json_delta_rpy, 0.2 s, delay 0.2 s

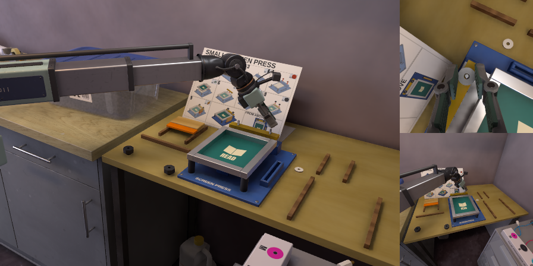R 716 -689 120, 31 -54 -78, -87 -50 0, 24. Base. Camera -400 -1052 644, 78 44 -45, 51 -86 4

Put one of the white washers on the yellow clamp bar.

{"arm": {"position": {"x": -0.1, "y": -0.1, "z": -1.9}, "rotation": {"roll": 0.4, "pitch": 0.6, "yaw": 0.0}, "grip": 0.00}}
